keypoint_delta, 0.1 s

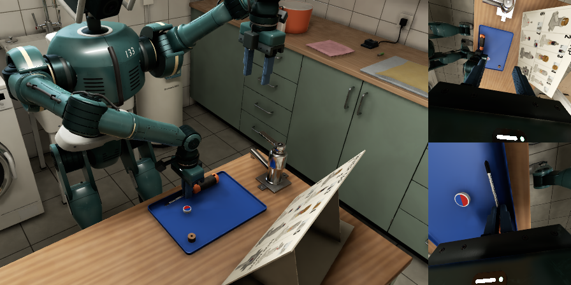R -46 805 868, 0 100 -1, -61 1 79, 5. L 126 396 872, -1 100 -2, 61 -1 -79, 55. Base. Camera 821, 3 57 82, 100 -5 0

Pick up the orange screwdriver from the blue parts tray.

R500499500497500504504501496 L500500500500499500500500500
